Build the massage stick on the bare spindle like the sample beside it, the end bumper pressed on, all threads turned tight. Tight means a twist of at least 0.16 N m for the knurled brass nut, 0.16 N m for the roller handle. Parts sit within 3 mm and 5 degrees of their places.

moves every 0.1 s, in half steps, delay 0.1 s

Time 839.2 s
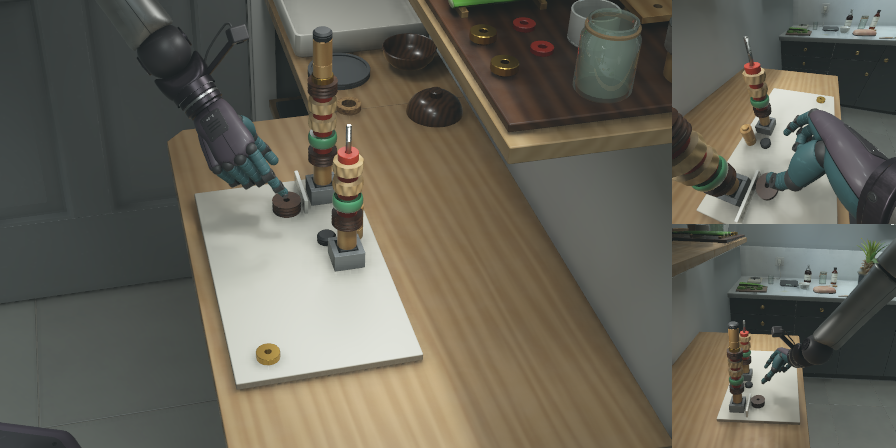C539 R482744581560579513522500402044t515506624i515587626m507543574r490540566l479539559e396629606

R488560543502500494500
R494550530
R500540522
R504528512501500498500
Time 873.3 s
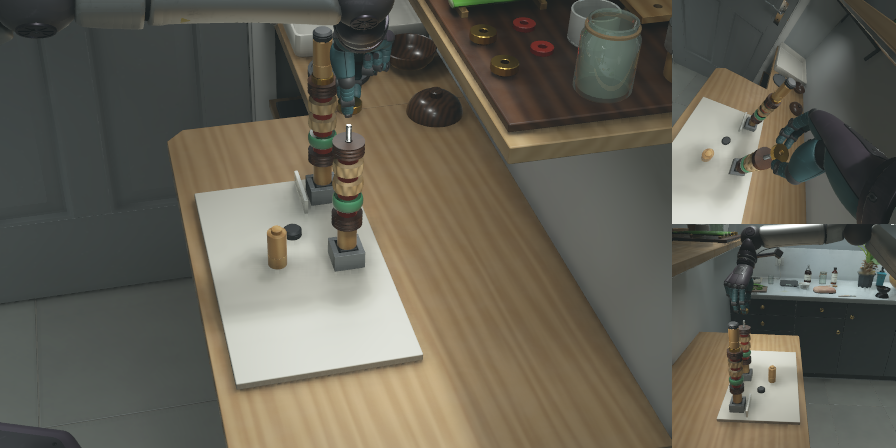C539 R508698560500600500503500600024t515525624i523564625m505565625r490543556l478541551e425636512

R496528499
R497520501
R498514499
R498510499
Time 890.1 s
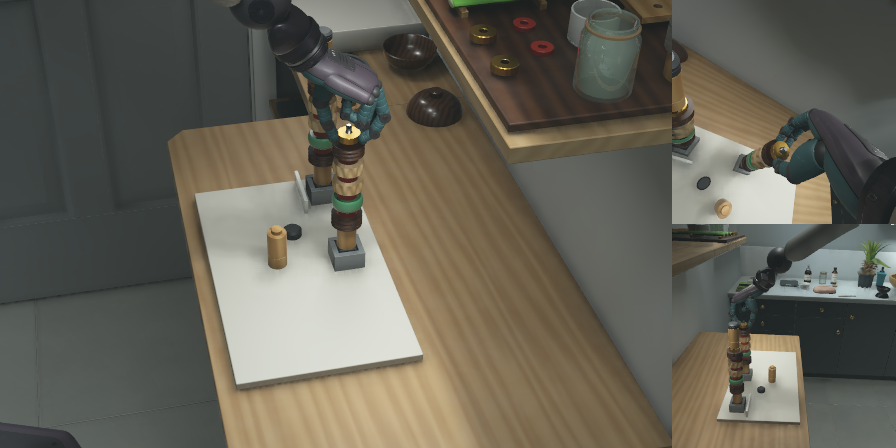C539 R508711560499600501600501496023t514528624i524566625m506566625r490542556l478541552e408609555

R500496500498608499500
R500496500498622499500
R500496500496632499500
R499496502496638499500
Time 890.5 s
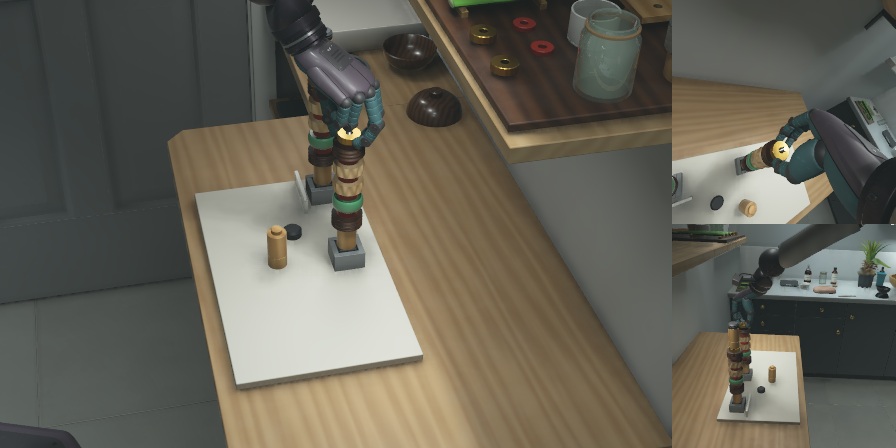C539 R508711560499600502584502446023t514528624i524566625m506566625r490542556l478541552e408613574

R498496503496612499500
R495496504497570501500
hold
R494498501500512500500t504519494i498491497m500492497r500501499l500501499
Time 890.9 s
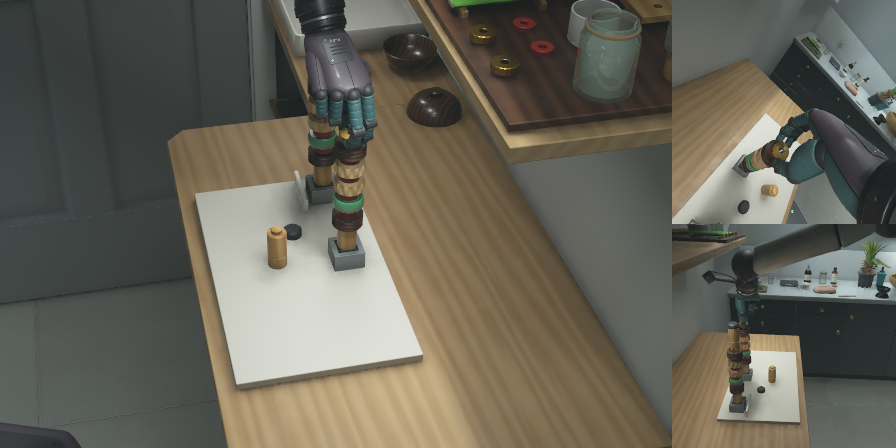C539 R509710560500600500532500405023t514528624i524567625m506566625r490542556l478541552e414627588

R496498499t504515496i498492498m500494498
hold
hold
R498498499500494500500t502511497i499494498m500495498
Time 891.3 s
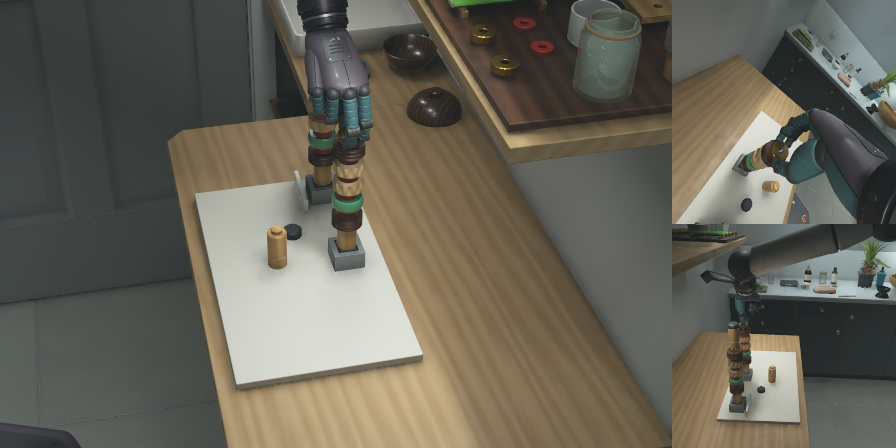C539 R508710560500600500529500404024t515528624i524567625m506566625r490543555l478542551e414627588

R498498499500482500500t500503500i500498500m500499500
R498498499500446500500t500499500i500501500m500501500
R497498498500408500500t500497500i500503500m500504500
R497498498500380500500t499495500i500505500m500506500r500500501l500500501
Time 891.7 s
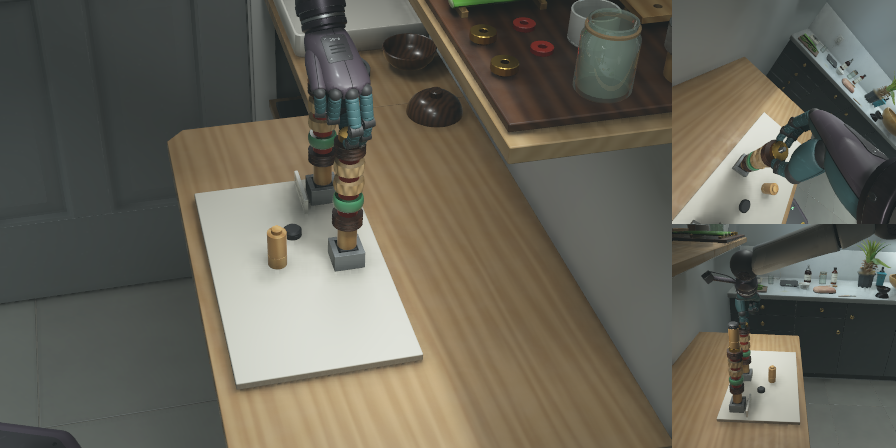C539 R509710560500600500539500408026t516526624i524568625m506567625r490543555l478542551e412625587

R495498497500370500500t499493500i500507500m500508500r500500503l501498503
R496498499501376498500t499495500i500504500m500505500r500497505l501497504
R496498499501386498500t500498500m500502500r500498506l500499503
R497496501499396497500r500499503l500500502
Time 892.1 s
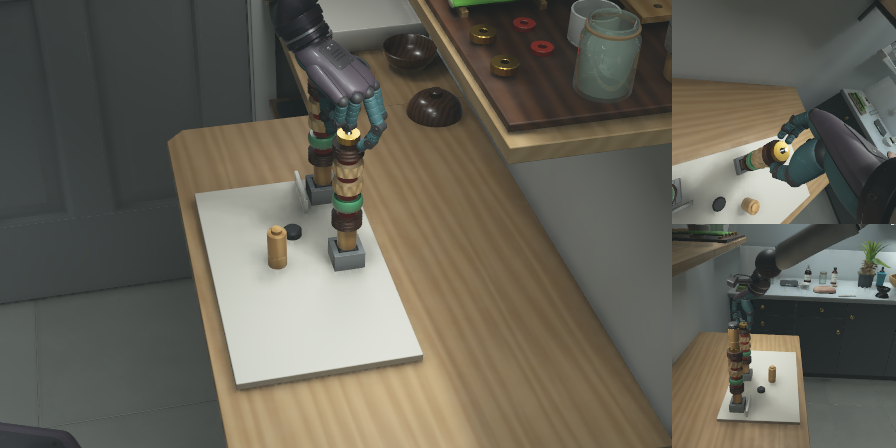C539 R508711560498600500592502461041t515519624i524575625m506575625r490541559l478540554e408610566

R498494499501402496500r500500502l500500502e513486332
R498494499502404497500r500500502e516504334
R499492497502402497500l500500502
R499492497503394499500r500500502l501500502
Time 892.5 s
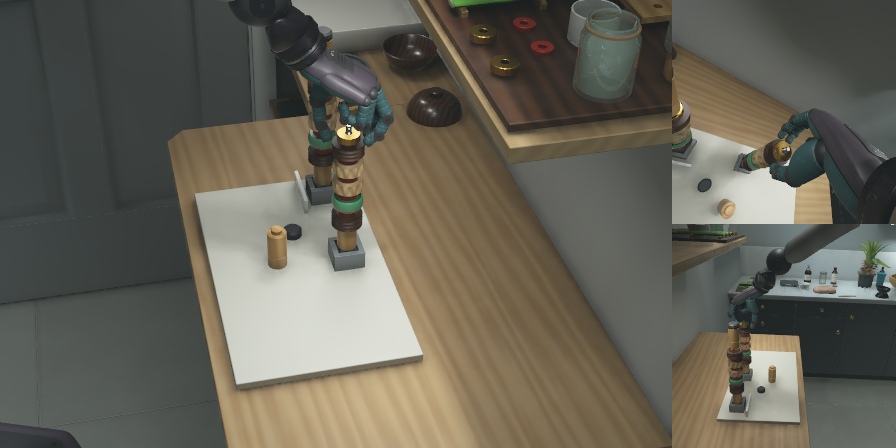C539 R508711561499600499599501516040t515519624i524575625m506575625r490540563l478540556e410610540

R499492497503386499500r500500502
R501490496504376498500r500500502l501500501
R502490494506370499500l500500501
R500492493506366499500r500500501
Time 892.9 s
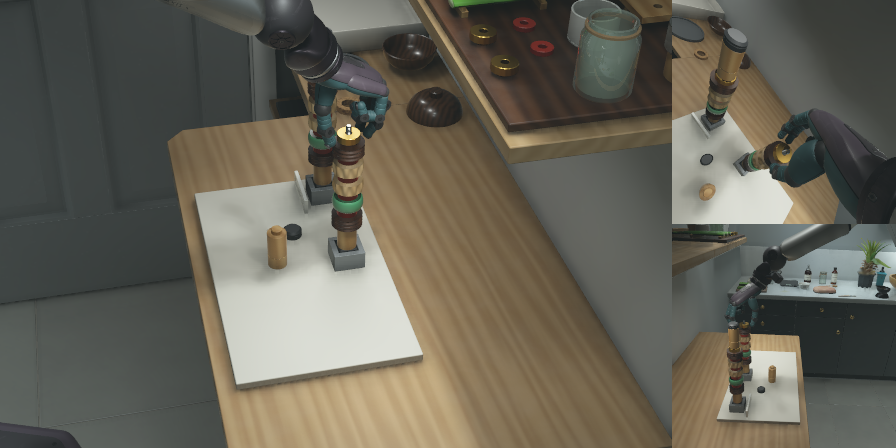C539 R508711561499600498575502566040t515519624i524575625m506575625r490540565l479540558e414618519

R499496494504370501500l500499501
R497500493504406501500
R496500495503446502500
R495500497
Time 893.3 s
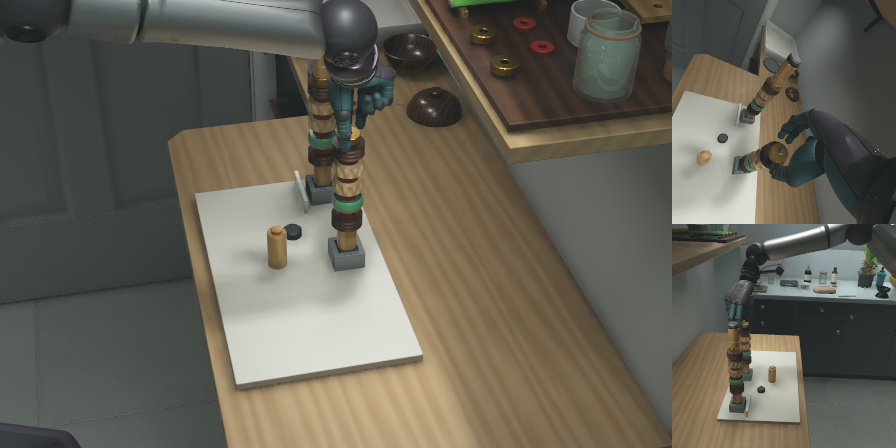C539 R509710560501600500511500599040t515519624i524575625m506575625r490540566l478539559e427639510

hold
R496498499500500500500
hold
hold
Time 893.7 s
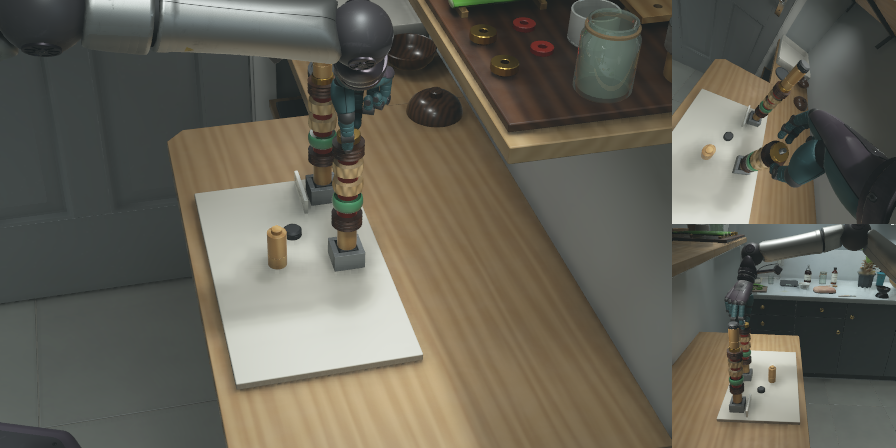C539 R508710560500600500505500600040t515519624i524575625m506575625r490540566l478539560e427640510

R498498499
hold
Rt500506500i500494500m500494500
Rt500512500i500488500m500488500
Rt500512500i500488500m500488500
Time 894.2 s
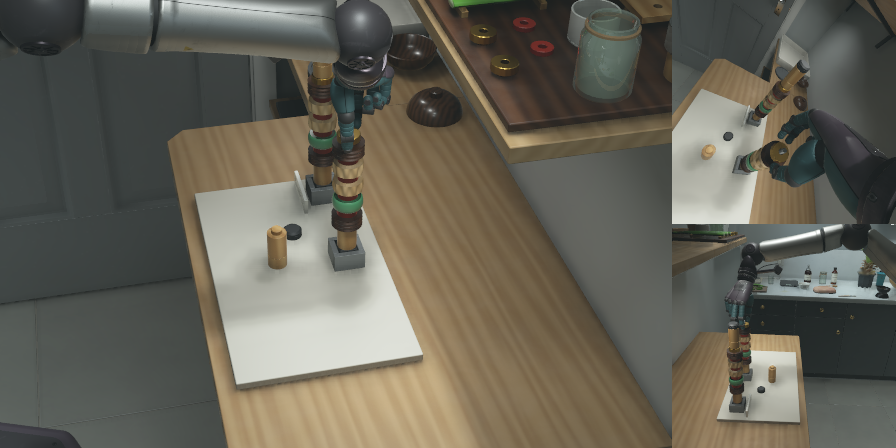C539 R508710560500600500506500600038t515521624i524573625m506573625r490540566l478539560e427640510

Rt500504499i499499499m500500499
Rt501512496i499499498m500498497r500500497l501501498
Rt502521493i498494497m500494496
R497498501500506500500i499491498m500491497r500500497l501500497
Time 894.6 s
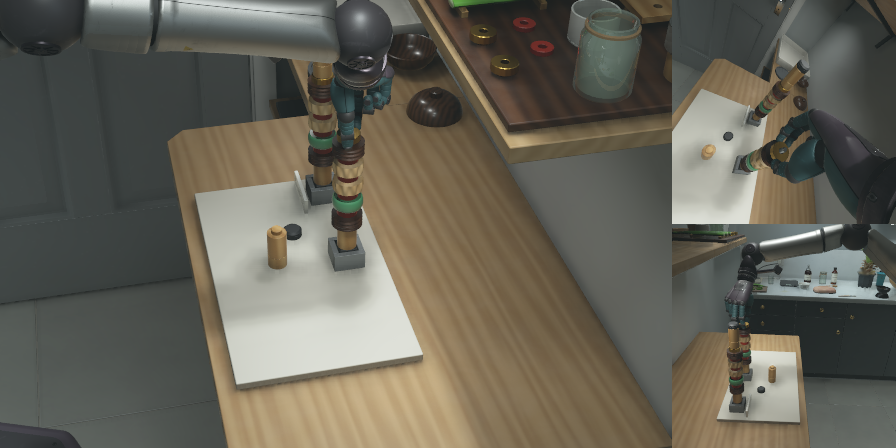C539 R508710560500600500506500600026t515527624i524568625m506568625r490540565l479539559e427640510

R497498501500544500500t501519494i498488497m500488496r500500497l500500498
R498498499500586500500r500500497l500500498
R497498498500620500500r500500497l500500498
R496498499500632500500i499489497r500500497l501501498
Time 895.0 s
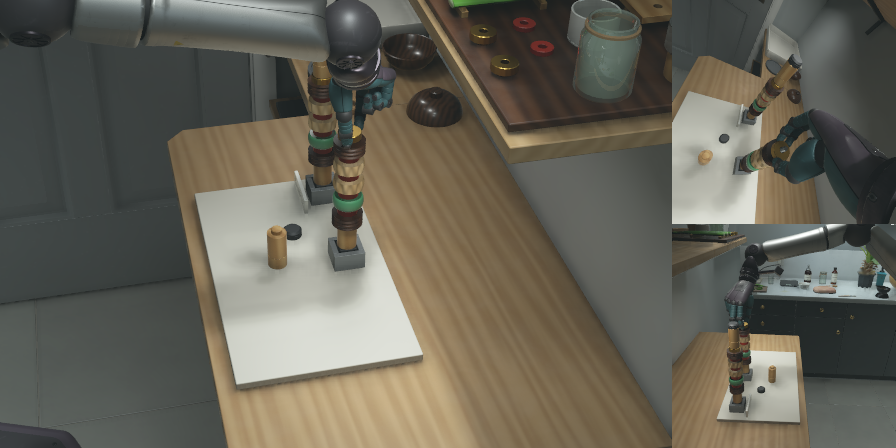C539 R509711560499600499533501594024t514529624i524567625m506568625r490540561l479540555e420630510

R497500498501632498500
R497500498499626497500t503520494r500501497l500501498
R498500496499618497500
R498498496499608497500
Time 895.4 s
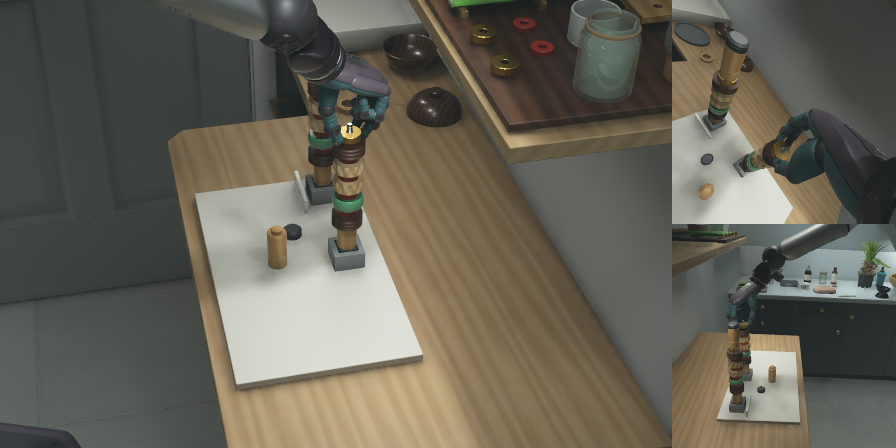C539 R508711561499600500583501555023t514528624i524566625m506567625r490540558l479541553e413616522

R499498497499602497500t505520494i498491498r500501499l500501498e473466685
R498496499499600497500e478488674
R498496499498600499500
R498496499498602499500m500490497r499502499
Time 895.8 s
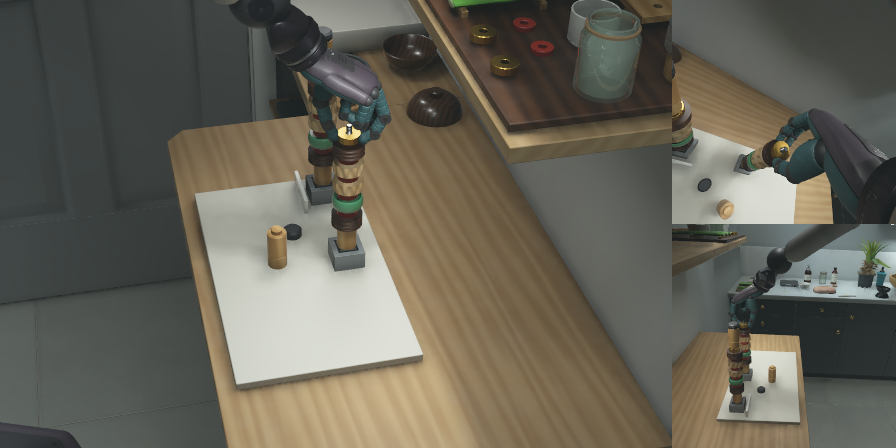C539 R508711560499600501600501499024t515528624i524566625m506567624r490542556l478542551e409608550

R500496500497612498500
R500496500496624499500
R500496500496634499500
R497496501496634499500
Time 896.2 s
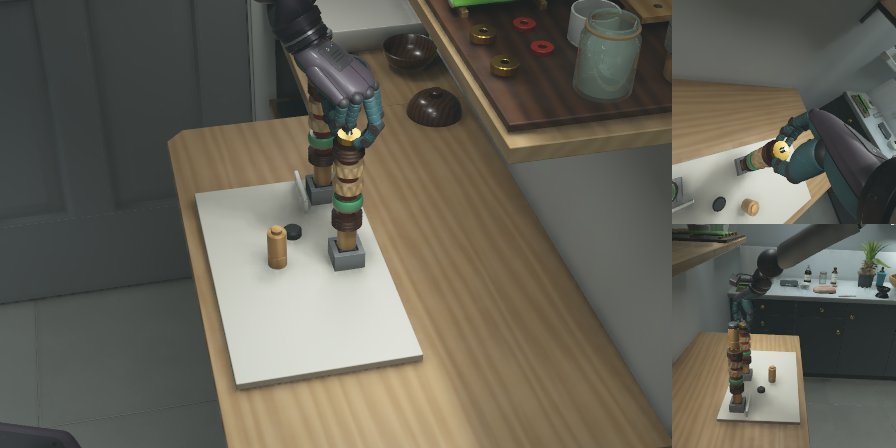C539 R508711560499600502581501441024t515528624i524566625m506567625r490543556l478542551e408614576

R496496502496600499500
R495496504497558501500
hold
hold
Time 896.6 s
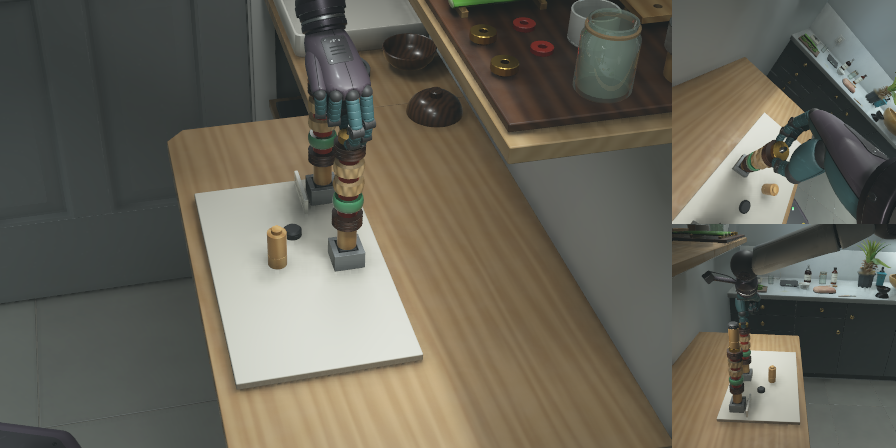C539 R509711560500600500531500405024t515528624i524567625m506567625r490543556l478542551e414627588

hold
hold
R498498499500494500500t501512497i499494498m500494498
R498498499500482500500t500501500i500499500m500499500
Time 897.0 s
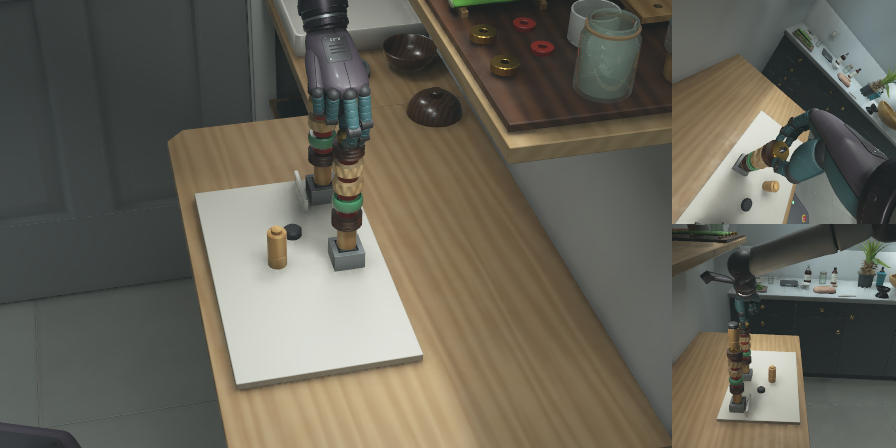C539 R508711560500600500530500404024t515528624i524567625m506567625r490543556l478542551e414628588

R499498497500446500500t500498500i500502500m500502500
R498498499500410500500t500497500i500504500m500504500
R497498498500380500500t500493500i500507500m500507500r500499502l500499501
R497498498501370498500t500493500m500506500r500498504l500498504
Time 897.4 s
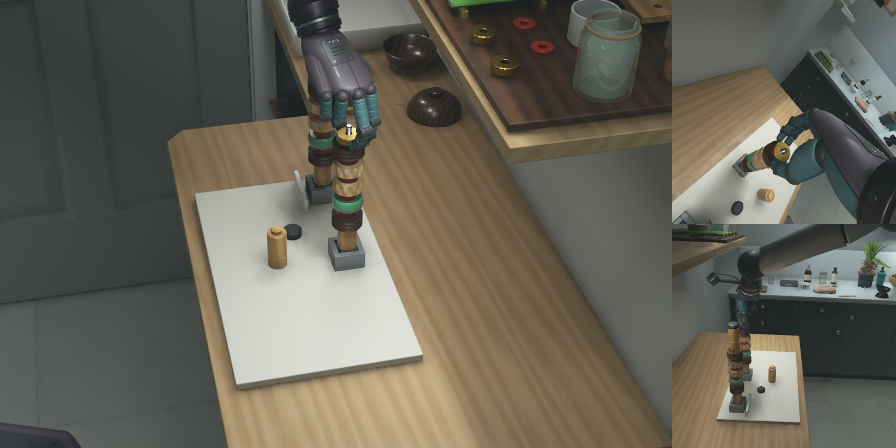C539 R509711560499600500566501425033t515523624i524571625m506572625r490543556l478542551e409619583

R496500499501376498500t500496500m500503500r501497505l501498506
R496498499501386498500r500499506l500500504
R497496501499396497500i499500500m500499500l500500502
R498494499499400497500r500500504l500500502e512484329
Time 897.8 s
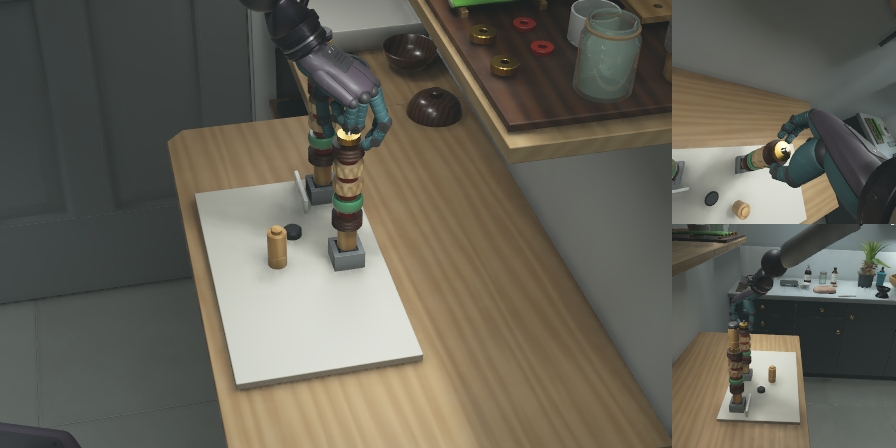C539 R508712560498600500597502475041t515519624i524575625m506575625r490540562l478540556e408611566

R498494499502404497500r500500502e517504333
R498494499504402498500r500500502
R498492499504394498500l501500501
R499492497503386499500
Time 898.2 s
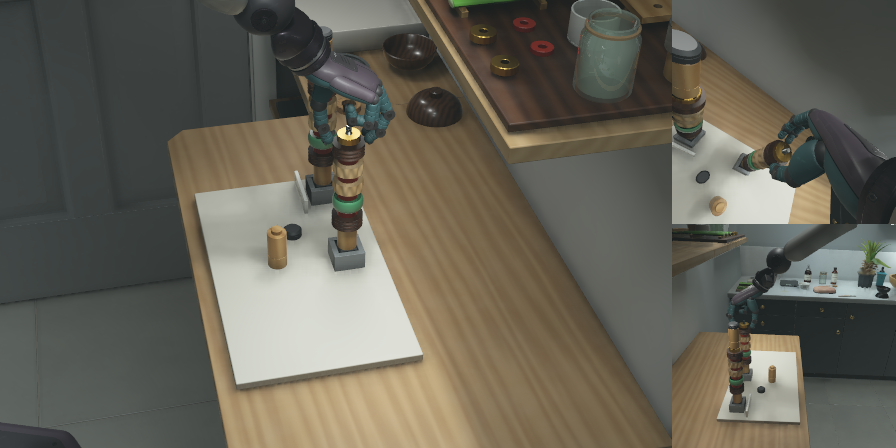C539 R508712561499600499595502530040t515519624i523575625m506574625r490541565l478540558e410610540

R501490496504376498500
R501490496504370498500l500499501
R499492494506366499500
R499496494504370501500
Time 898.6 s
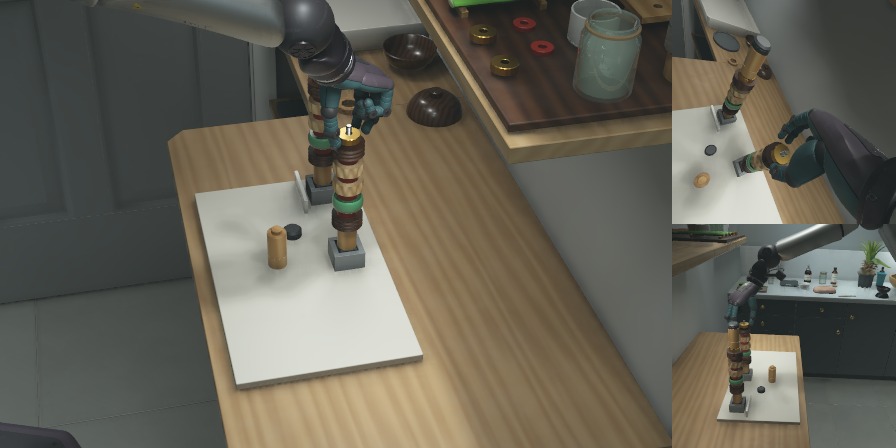C539 R509711561500600498546501589040t515519624i523575625m506574625r490541566l478539559e420628511

R497500493504406501500
R496500495503446502500
hold
hold
